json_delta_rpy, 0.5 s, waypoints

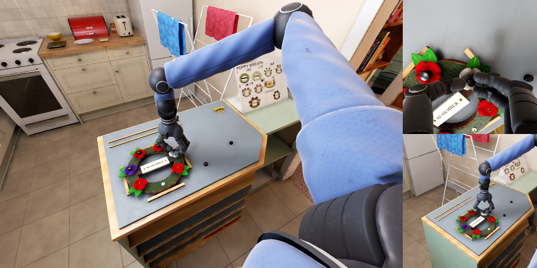R 684 -199 56, -2 0 -100, -72 -69 2, 14, tips 0 -19 158, 15 16 161, -15 17 161. Base. Camera 130 -46 682, 65 -35 -68, -48 -88 0

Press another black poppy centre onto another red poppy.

{"arm": {"position": {"x": -0.2, "y": 0.5, "z": 0.0}, "grip": 0.23, "thumb": {"thumb_x": 0.0, "thumb_y": -9.7, "thumb_z": -0.3}, "index": {"index_x": 0.0, "index_y": 11.5, "index_z": -0.9}, "middle": {"middle_x": 0.0, "middle_y": 10.3, "middle_z": -1.0}}}
